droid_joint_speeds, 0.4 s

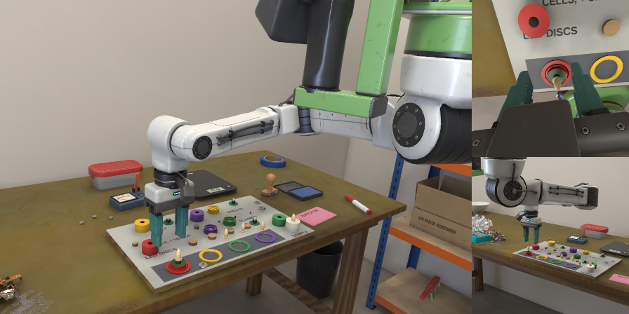R joints 38 82 -100 119 78 -85 92, 784 113 823, 0 0 -100, -17 -98 0, 51. Torso joints 339. Camera 247 626 1234, 56 -77 -29, -79 -60 7

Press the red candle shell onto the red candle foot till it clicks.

[-0.18, -0.08, 0.00, -0.54, -0.02, 0.07, -0.34, 0.46, -0.001]
